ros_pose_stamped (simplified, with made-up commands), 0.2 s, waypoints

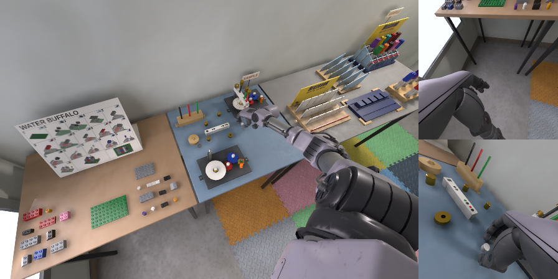R 401 -647 15, 6 -1 -100, 99 -14 6, 29, tips 15 25 124, 22 68 125, 5 69 125, -11 40 66, -27 37 60. L 77 287 52, -41 -34 -84, -86 -17 49, 96, tips 15 12 123, 26 -105 124, 5 -106 125, -16 -106 122, -40 -102 103. Base. Head -53 60. Camera 200 -53 856, 30 -40 -87, -80 -60 0
right_pose: {position: {x: 0.4015, y: -0.6469, z: 0.0152}, orientation: {x: 0.754, y: 0.656, z: 0.018, w: 0.024}}
right_gripper: {position: 0.0288}
right_thumb: {thumb_x: 0.0155, thumb_y: 0.0246, thumb_z: 0.1244}
right_index: {index_x: 0.0224, index_y: 0.0683, index_z: 0.1249}
right_middle: {middle_x: 0.0050, middle_y: 0.0685, middle_z: 0.1254}
right_ring: {ring_x: -0.0113, ring_y: 0.0402, ring_z: 0.0661}
right_little: {little_x: -0.0270, little_y: 0.0373, little_z: 0.0596}
left_pose: {position: {x: 0.0765, y: 0.2873, z: 0.0517}, orientation: {x: 0.762, y: -0.584, z: -0.062, w: 0.273}}
left_gripper: {position: 0.0960}
left_thumb: {thumb_x: 0.0150, thumb_y: 0.0120, thumb_z: 0.1231}
left_index: {index_x: 0.0259, index_y: -0.1054, index_z: 0.1244}
left_middle: {middle_x: 0.0050, middle_y: -0.1062, middle_z: 0.1253}
left_ring: {ring_x: -0.0161, ring_y: -0.1063, ring_z: 0.1217}
left_little: {little_x: -0.0397, little_y: -0.1020, little_z: 0.1032}
base: {forward: 0.0000, left: 0.0000, turn_left: 0.000}
head: {pan: -0.922, tilt: 1.048}

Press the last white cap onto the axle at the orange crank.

right_pose: {position: {x: 0.4009, y: -0.6461, z: 0.0121}, orientation: {x: 0.755, y: 0.655, z: 0.018, w: 0.025}}
right_gripper: {position: 0.0247}
right_thumb: {thumb_x: 0.0154, thumb_y: 0.0277, thumb_z: 0.1243}
right_index: {index_x: 0.0224, index_y: 0.0663, index_z: 0.1249}
right_middle: {middle_x: 0.0050, middle_y: 0.0655, middle_z: 0.1254}
right_ring: {ring_x: -0.0115, ring_y: 0.0400, ring_z: 0.0655}
right_little: {little_x: -0.0273, little_y: 0.0377, little_z: 0.0593}
left_pose: {position: {x: 0.0765, y: 0.2877, z: 0.0518}, orientation: {x: 0.762, y: -0.584, z: -0.062, w: 0.273}}
base: {forward: 0.0000, left: -0.0002, turn_left: 0.000}
